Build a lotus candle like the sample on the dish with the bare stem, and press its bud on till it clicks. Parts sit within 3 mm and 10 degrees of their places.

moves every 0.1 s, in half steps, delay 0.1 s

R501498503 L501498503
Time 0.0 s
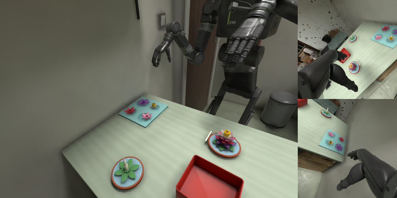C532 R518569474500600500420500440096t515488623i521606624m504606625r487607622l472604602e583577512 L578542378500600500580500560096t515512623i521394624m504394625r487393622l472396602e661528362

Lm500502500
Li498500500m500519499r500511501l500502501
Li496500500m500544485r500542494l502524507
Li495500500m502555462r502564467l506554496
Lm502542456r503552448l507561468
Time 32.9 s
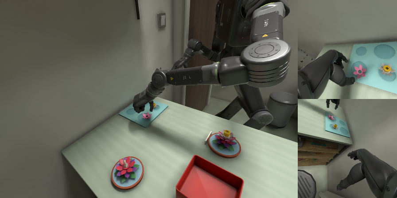C532 R548597477499600500404500471096t515488623i521606624m504606625r487607622l472604602e627582528 L485601391502598520600500492038t515489625i515417626m506456574r490460566l478460560e573532338

L506538529500510500500
L502518511
hold
hold
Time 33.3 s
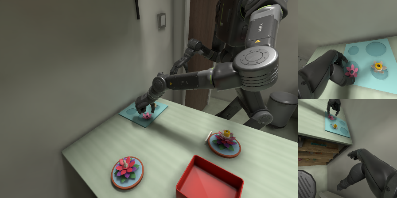C532 R548597477500600500404500471096t515488623i521606624m504606625r487607622l472604602e627582528 L486607396503598520599500486038t515489625i515417626m506456574r490460566l478460560e571537341

hold
L503512502499506502500
L505526504499510502500
L505534504
L500530503
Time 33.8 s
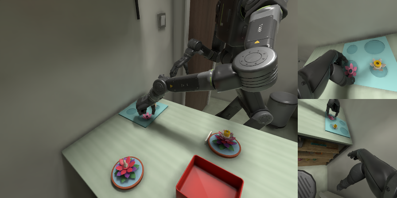C532 R548597477499600500404500471096t515488623i521606624m504606625r487607622l472604602e627582528 L487611396503598519598500482038t515489625i515417626m506456574r490460566l478460560e571537342

L500518503
L500506503
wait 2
Lt500495500i500505500
Lt500490500i500511500
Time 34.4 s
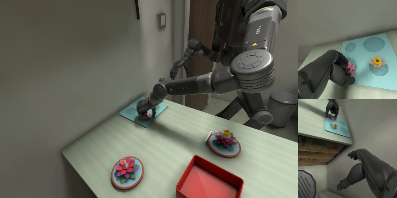C532 R548597477499600500404500471096t515488623i521606624m504606625r487607622l472604602e627582528 L487614396503598519598500481038t515489625i515417626m506456574r490460566l478460560e571539343

Lt500489500i500512500
Lt500489500i500512500
Lt500490500i500513500
Lt500499499i500505499
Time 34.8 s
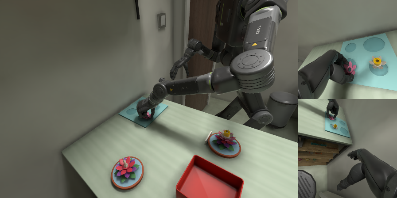C532 R548597477499600500404500471096t515488623i521606624m504606625r487607622l472604602e627582528 L487614396503598519598500481022t515479625i515429626m506456574r490460566l478460560e571539343

Lt501491498i501510498m500500498r500499499l501500499
Lt500489497i501512496m500500497r500500497l501500497
Lt500488498i501512497
Lt500489498i501510497m500500497r500500497
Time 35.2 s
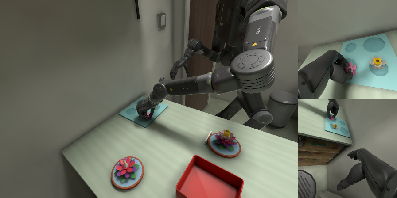C532 R548597477500600500404500471096t515488623i521606624m504606625r487607622l472604602e627582528 L487614396503598519598500481010t516472624i516438625m506456573r490460565l479460558e571539343

Lt501488497i502511497m500500497r500500497l500500498
Lt501490497i502510497m500500497l500500498
Lt500492498i501508498m500500497r500500497l500500498
L499494502m500500497r500500497l501499498
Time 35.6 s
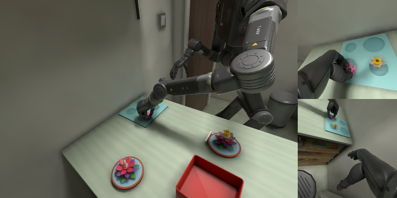C532 R548597477499600500404500471096t515488623i521606624m504606625r487607622l472604602e627582528 L487614396503598519598500481010t515472624i516438625m506456569r491460561l479460555e571539343

L502474501m500500497l501499498
L500446500500498500500m500500497r499499498l500499498
L497414488500494500500
L493398473500490500500m500499498l500499498
